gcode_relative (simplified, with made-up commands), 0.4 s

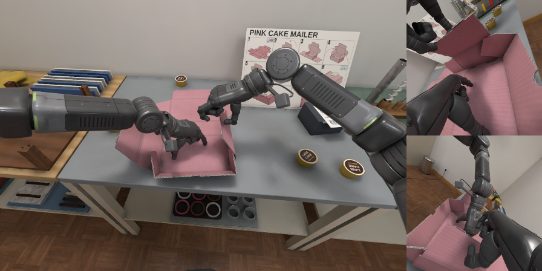R 532 -62 898, 1 23 -97, 4 97 23, 25, tips 16 18 107, 16 73 108, 7 43 75, -10 40 66, -21 39 59. L 536 15 773, 1 -1 -100, -46 89 -2, 74, tips 15 15 121, 16 -103 124, 6 -44 74, -9 -40 66, -21 -39 59. Base. Head -3 39. Camera 155 -4 1266, 67 -4 -74, -5 -100 1

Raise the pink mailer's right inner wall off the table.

T1 G91 G1 X0.5 Y-26.9 Z51.8 A-2.6 B-0.1 C0.0 S17.8
T1 M100 (thumb) 0.1 5.7 -1.1
T1 M100 (index) 0.3 -2.5 -1.1
T1 M100 (middle) 0.0 0.0 -2.6
T1 M100 (ring) 0.1 1.0 -1.6
T1 M100 (little) -0.2 0.3 -2.0
T2 G91 G1 X0.1 Y-0.3 Z-0.1 A0.0 B0.0 C0.0 S58.6
